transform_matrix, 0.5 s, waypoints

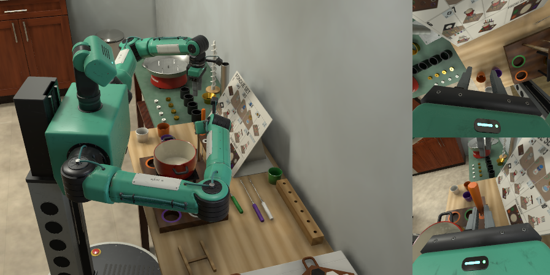R 422 211 244, -27 78 -56, 95 32 -1, 13. L 382 474 253, 0 -1 -100, -26 -97 1, 44. Base. Camera 478 -1348 1309, -2 81 -58, 100 4 2
right matrix: -0.170 0.948 -0.268 0.422 0.535 0.317 0.783 0.211 0.827 -0.011 -0.561 0.244; gripper: 0.013
left matrix: 0.967 -0.255 -0.005 0.382 -0.255 -0.967 -0.005 0.474 -0.003 0.006 -1.000 0.253; gripper: 0.044
base: 0.000 0.000 0.000

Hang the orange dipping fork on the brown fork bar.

right matrix: -0.171 0.949 -0.267 0.422 0.537 0.316 0.782 0.211 0.826 -0.010 -0.563 0.225; gripper: 0.000
left matrix: 0.967 -0.253 -0.004 0.382 -0.253 -0.967 -0.005 0.474 -0.002 0.006 -1.000 0.253
